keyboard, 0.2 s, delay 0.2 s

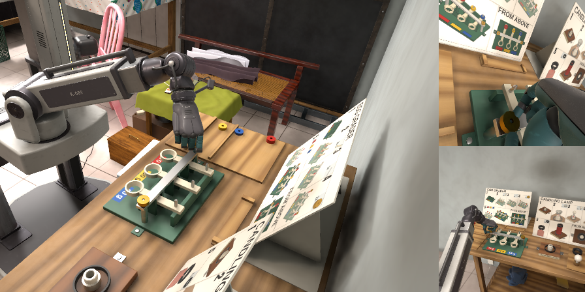R -22 586 731, 0 100 0, 30 0 -95, 3, tips 13 31 104, 18 66 105, 7 33 70, -8 29 65, -17 31 57. Base. Camera 658, 6 61 79, 100 -9 0

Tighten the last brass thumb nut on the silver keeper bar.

> d1 w1 e15 x3 thumb -5 -1 2
